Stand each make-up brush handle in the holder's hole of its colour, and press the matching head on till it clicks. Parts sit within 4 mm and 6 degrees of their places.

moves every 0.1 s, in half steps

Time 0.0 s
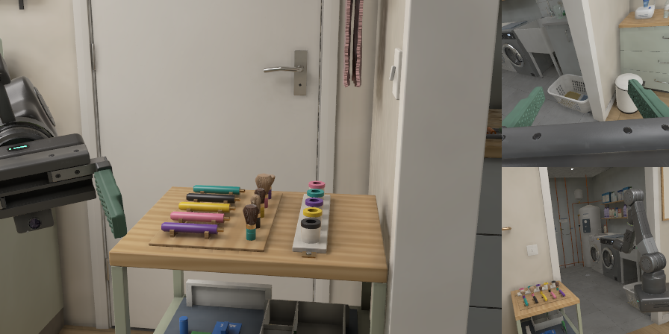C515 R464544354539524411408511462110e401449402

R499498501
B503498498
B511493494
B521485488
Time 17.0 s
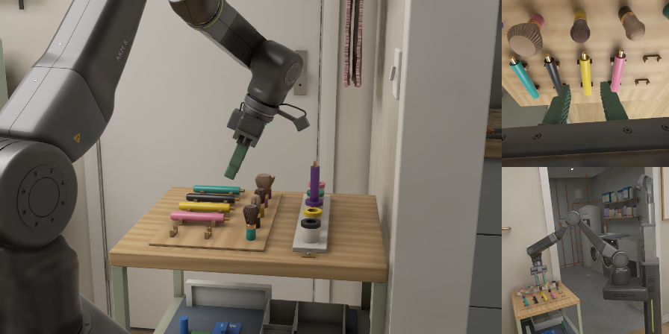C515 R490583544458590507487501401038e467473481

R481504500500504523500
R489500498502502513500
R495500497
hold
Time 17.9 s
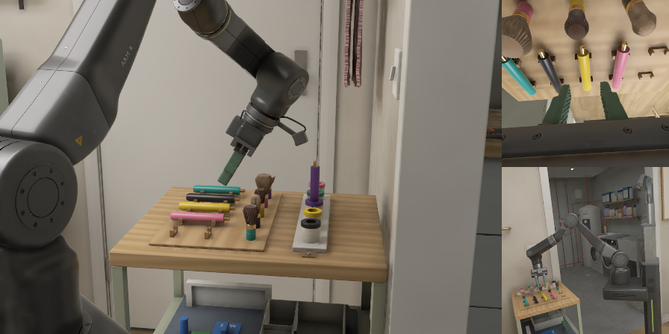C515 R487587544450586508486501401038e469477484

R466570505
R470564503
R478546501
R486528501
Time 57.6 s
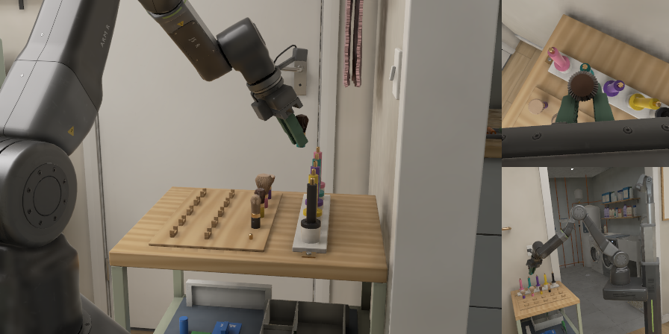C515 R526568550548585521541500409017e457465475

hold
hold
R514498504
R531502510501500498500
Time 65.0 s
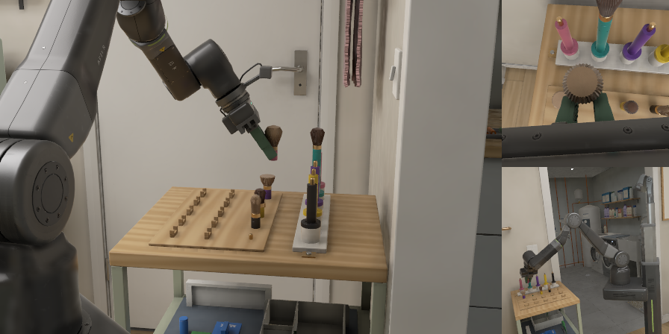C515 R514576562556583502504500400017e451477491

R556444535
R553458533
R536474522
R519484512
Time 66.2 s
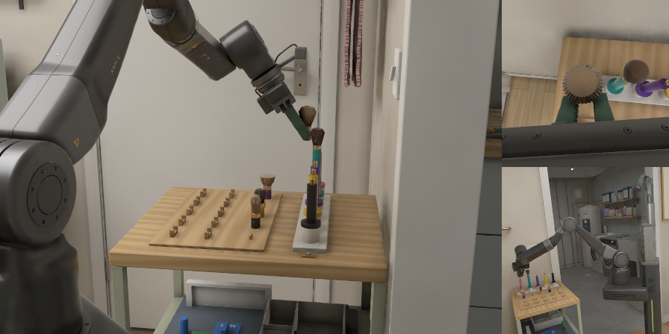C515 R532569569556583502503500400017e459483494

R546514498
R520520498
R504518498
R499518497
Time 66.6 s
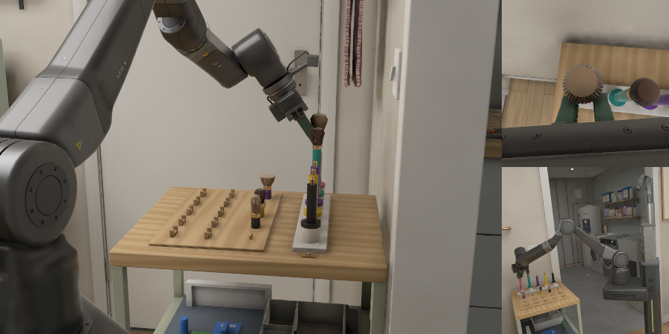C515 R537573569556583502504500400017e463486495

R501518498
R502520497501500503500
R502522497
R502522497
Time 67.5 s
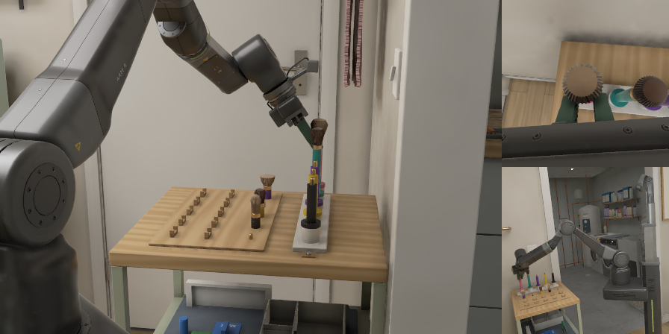C515 R537575569556582502504500400017e463488496

hold
R500512496499500502500
R498502496500500500521
R499498497
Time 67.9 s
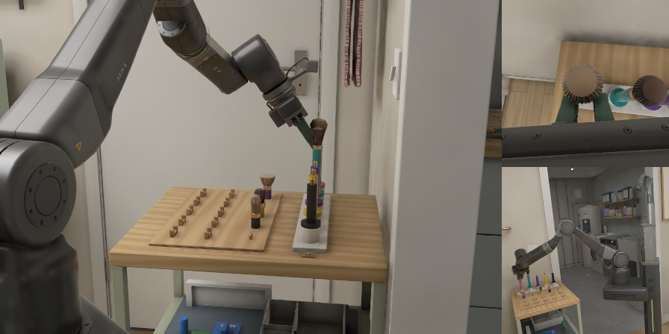C515 R537575569557582502504500400017e463487496

hold
hold
hold
hold
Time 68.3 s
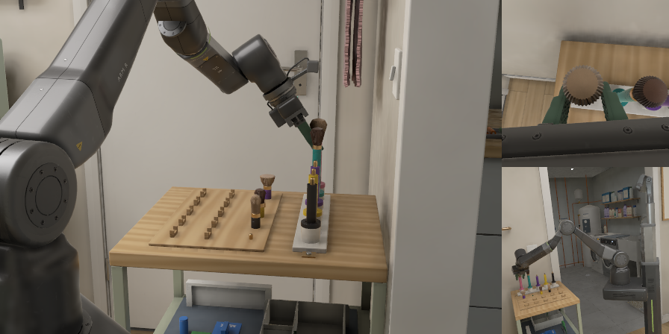C515 R537575569556583502504500400038e463487496

hold
hold
hold
hold
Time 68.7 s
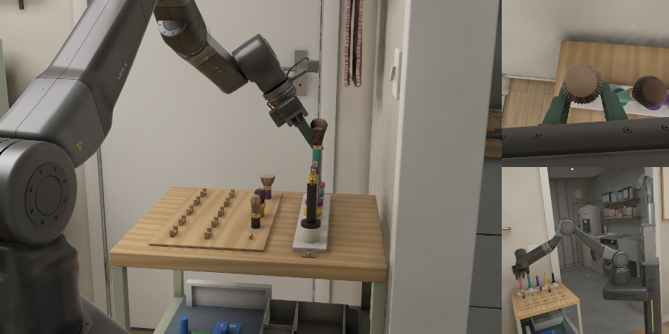C515 R537575569556583502504500400038e463487496

R486490496
R469482497500498500500
R444474496499492497500
R422478494501486494500
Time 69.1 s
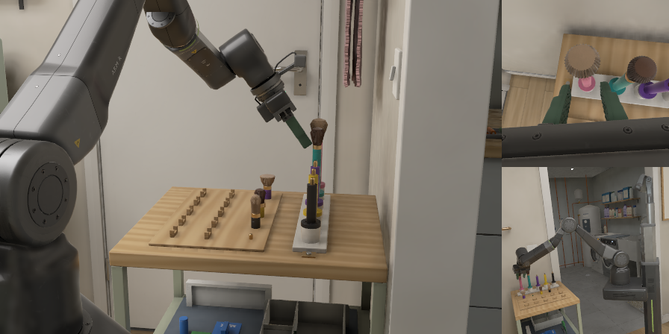C515 R528572569557582504508500400038e459483494

R408498493504480490500
R406524492502476489500
R413546493502472489500
R419556495502472489500
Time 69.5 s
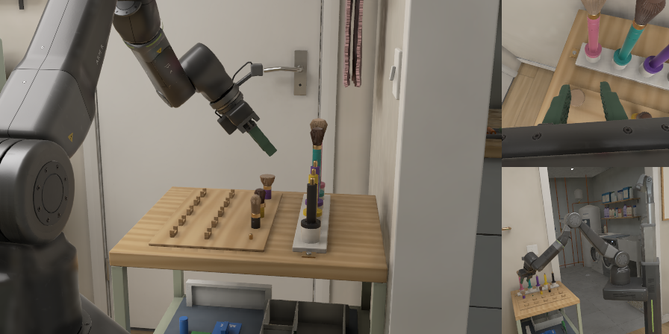C515 R509578568562577517526500403038e449477491

R429558494504474490500
R439554495502476492500
R460538496503484495500
R478522498502490497500
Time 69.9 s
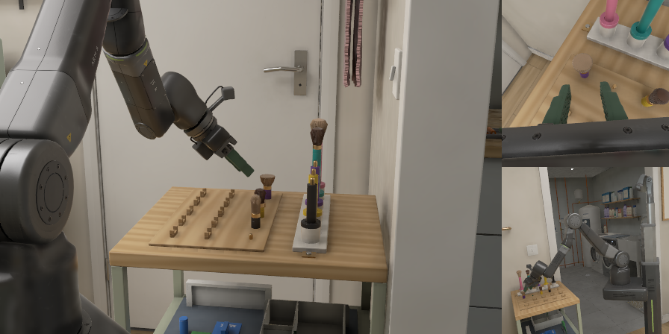C515 R498588567563573527539500408038e446478492

R490508496
hold
hold
hold
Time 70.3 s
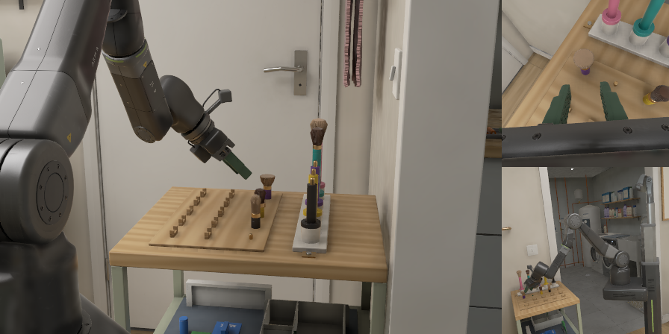C515 R497589567563573528541500409038e446478493

hold
hold
R503496499
hold
hold
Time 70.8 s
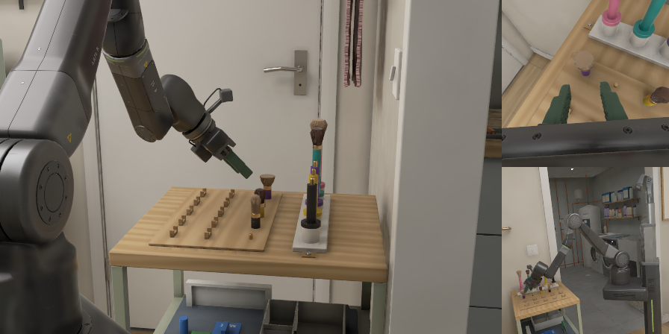C515 R497588568563573528541500409038e446478493

R500498496
hold
R501500498
R510510504
R524524507
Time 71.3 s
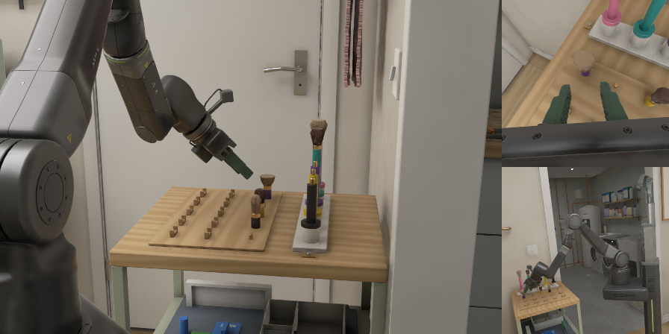C515 R498589568563573528541500409038e446479493

R538542514
R548550518
R542544516
R529528511
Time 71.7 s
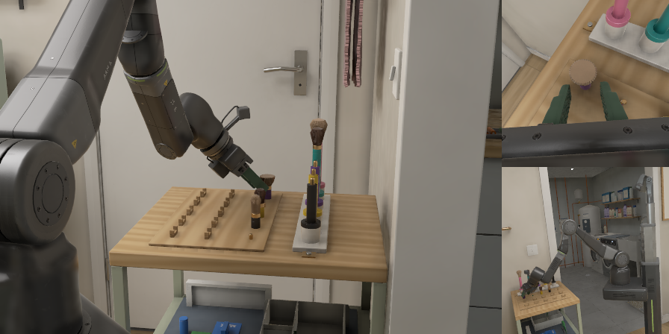C515 R506598571563573528540500409038e453487499

R517516506
R512512503
hold
hold
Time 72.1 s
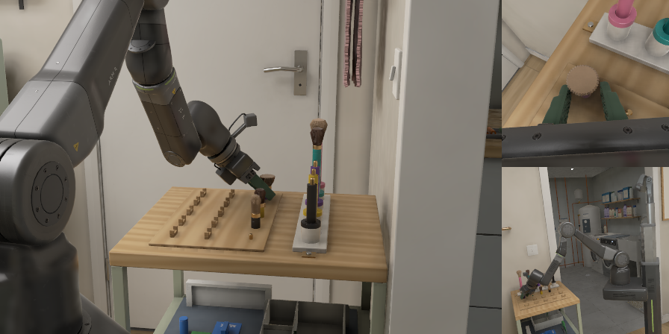C515 R510602573563573528540500409038e455490501

hold
R499498497500500500462
hold
hold
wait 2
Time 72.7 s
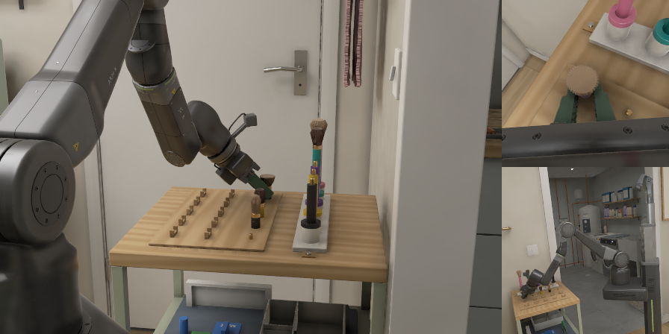C515 R510602573563573528541500409017e455490501

hold
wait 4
R501482498
R501462498
R500434496
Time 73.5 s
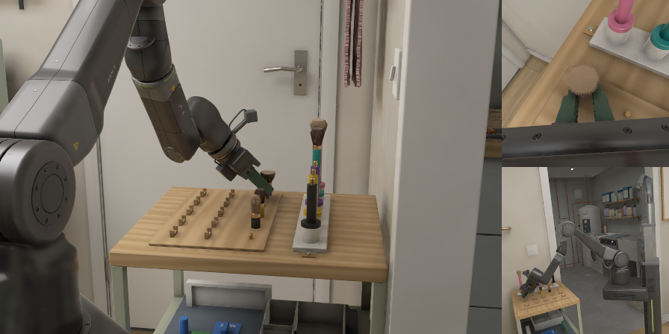C515 R510599573563573528541500409017e454488499

R502414489500502500500
R505404473500504500500
R511410452500506500500
R519428427500510500500
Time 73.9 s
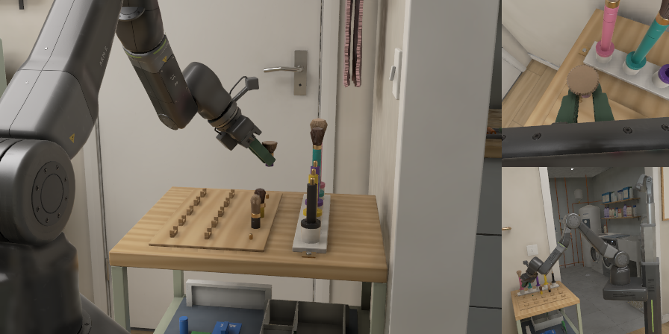C515 R511580568563573526538500408017e452476489

R524446411500512500500
R525460403500514500500
R524468400500514500500
R523472406498512499500
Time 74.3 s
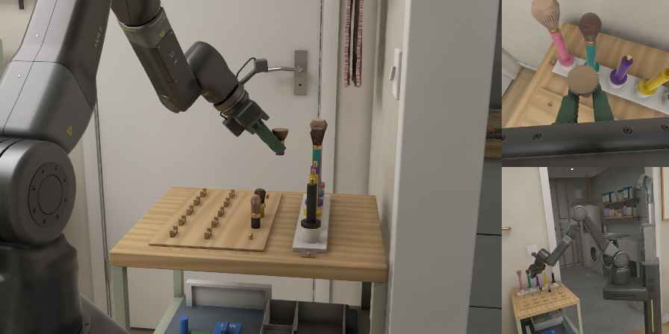C515 R516571548565573521530500405017e452465476

R521476417498512499500
R514482443500508500500
R508490468500504500500
R504496486500502500500
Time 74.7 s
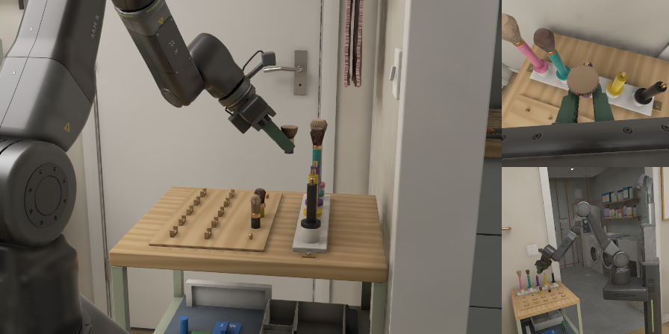C515 R520567536567573517524500403017e453460469

R500498496
hold
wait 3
R497500498
hold
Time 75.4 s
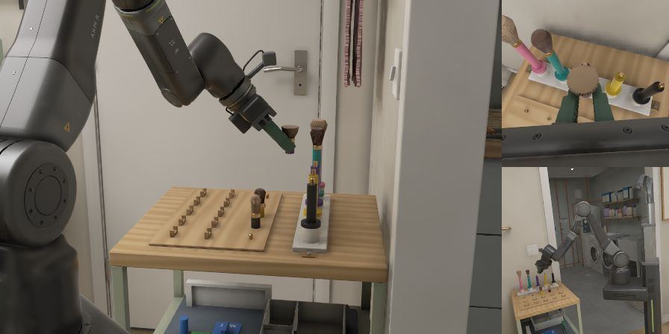C515 R519567535567573516524500403017e453460468

hold
hold
R516500501
R535500505
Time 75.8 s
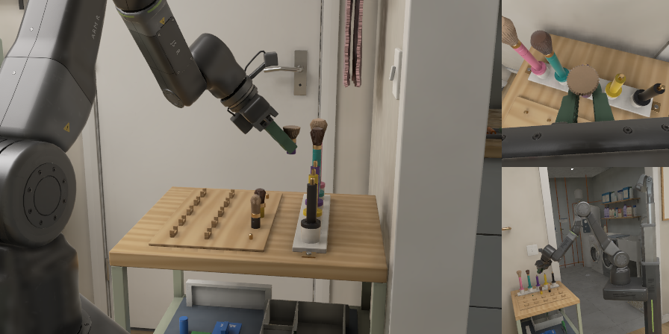C515 R522568536567573516524500403017e453461469

R555502510
R565506512
R547514508
R520520503
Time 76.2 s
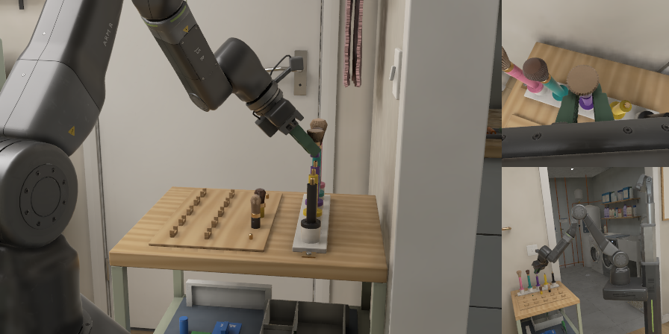C515 R532570538566573516524500403017e460464472

R503520499
R501520498
R501520498
R501522498499500502500
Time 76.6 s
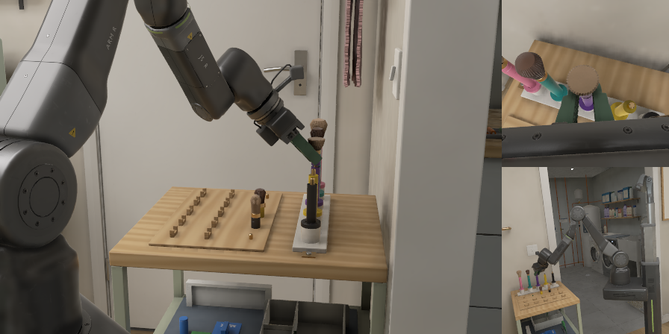C515 R533574538567572516524500403017e462466474

R501522498
R501520498500500504500
hold
R502522497
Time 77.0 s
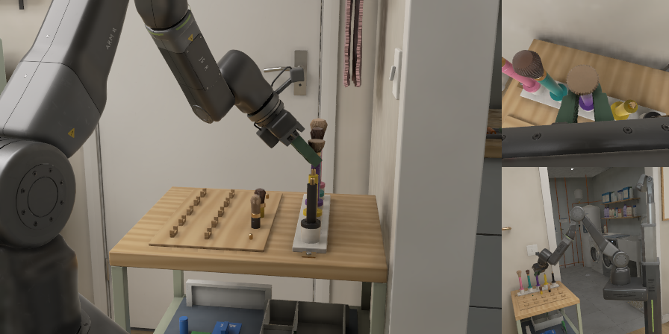C515 R533575538567573517524500403017e462467475

hold
hold
R499510497499500502500
R499500497499500502521
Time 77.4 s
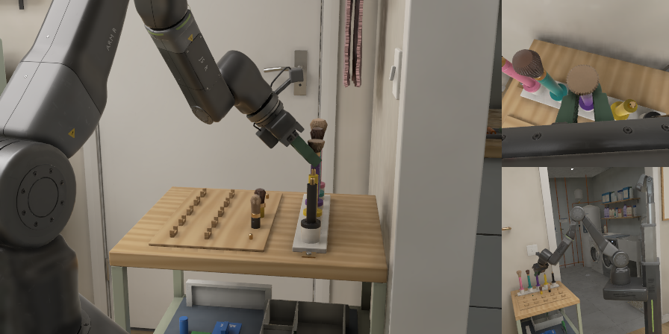C515 R532575538567572517524500403017e462467475

R499498497499500502500
hold
hold
hold
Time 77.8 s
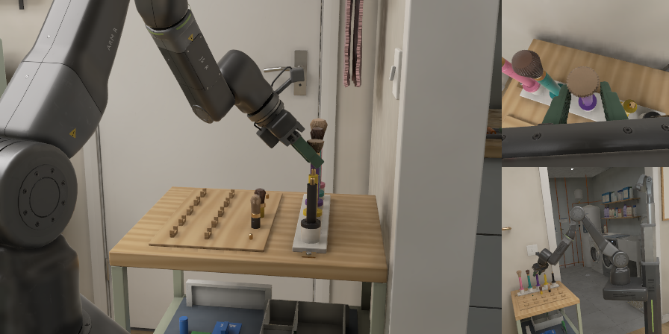C515 R533575538567573516524500403038e462467475

hold
hold
hold
hold
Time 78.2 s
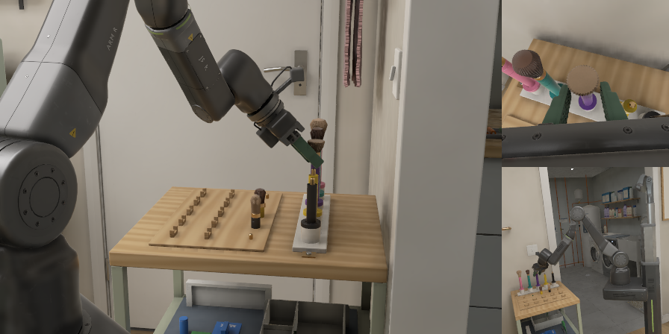C515 R532575538566573516524500403038e462467474

hold
hold
R487490494
R470482491
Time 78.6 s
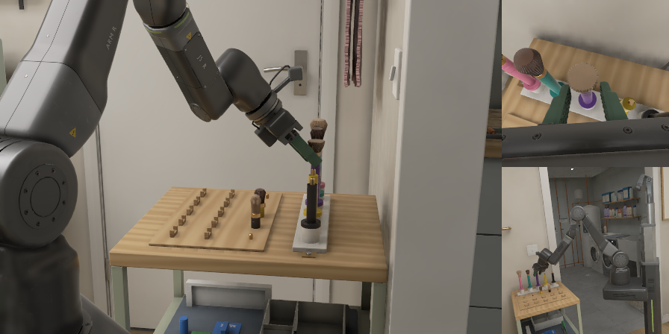C515 R531574538566573517524500403038e461466474

R442476490499502502500
R420480493499502506500
R405502498498504511500
R404526504496506514500
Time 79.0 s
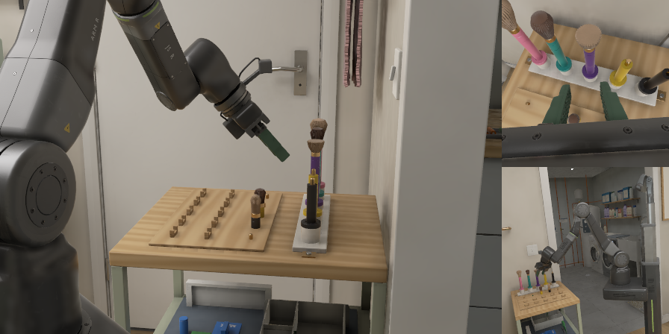C515 R514572537563576514522500402038e452462471

R408548509496506514500
R415558509498504515500
R424560505498504515500
R437554503497504512500
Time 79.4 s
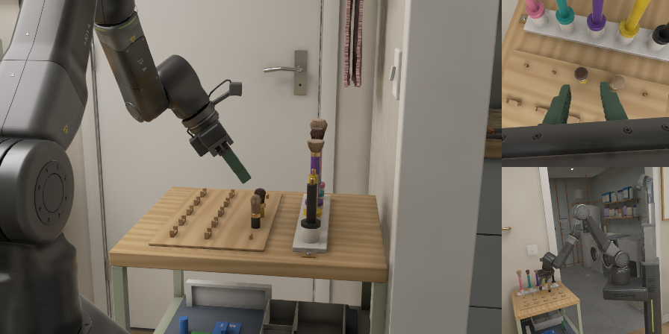C515 R498583539556582511519500402038e445465478

R457538502498502508500
R477520500500502504500
R492508498
hold
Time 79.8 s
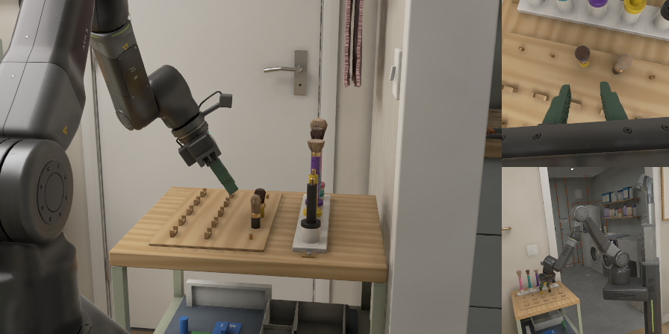C515 R492589539553584509517500401038e443467482

hold
hold
hold
hold
hold
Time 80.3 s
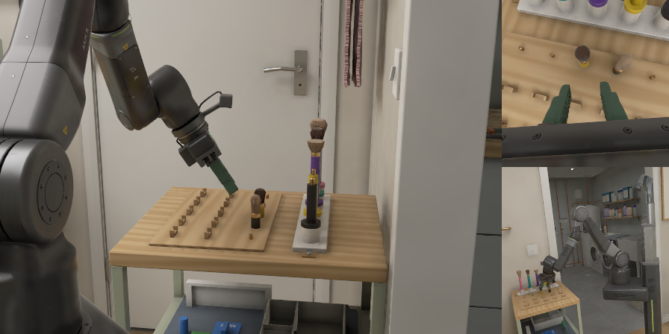C515 R492589540553584509517500402038e443467482

R512510500
R526524504
R543542506
R552550506
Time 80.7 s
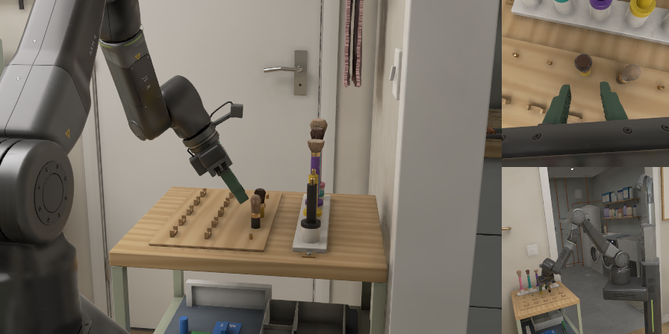C515 R498596541553584509517500401038e447471485

R543544506
R530530504
R519518500
R514512499
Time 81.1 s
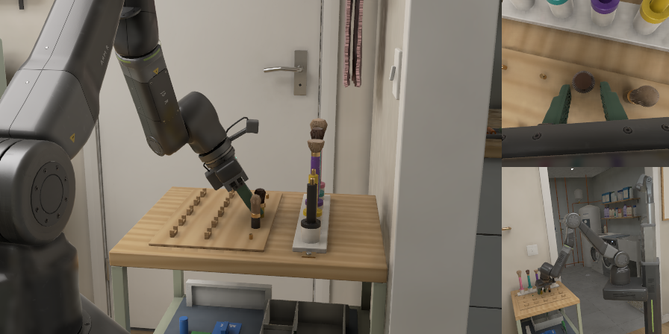C515 R505602542553584509517500401038e453477490

hold
R503500499
hold
R499498497500500500462
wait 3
